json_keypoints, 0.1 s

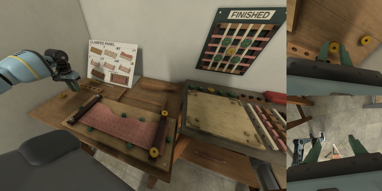R 383 -380 957, 0 1 -100, 16 -99 -1, 75. L 435 658 852, -1 1 -100, -38 92 1, 29. Base. Head 29 41. Camera 214 40 1231, 66 36 -66, 48 -88 0
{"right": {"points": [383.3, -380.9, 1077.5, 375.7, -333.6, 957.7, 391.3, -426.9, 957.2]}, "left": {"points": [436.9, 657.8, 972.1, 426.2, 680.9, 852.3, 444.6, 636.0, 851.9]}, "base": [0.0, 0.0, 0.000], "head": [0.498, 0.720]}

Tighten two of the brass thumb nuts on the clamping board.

{"right": {"points": [393.0, -346.2, 1081.4, 380.0, -318.7, 961.6, 406.1, -372.2, 961.3]}, "left": {"points": [442.1, 638.4, 1002.1, 434.1, 646.1, 882.2, 447.1, 630.9, 882.0]}, "base": [0.0, 0.2, 0.000]}
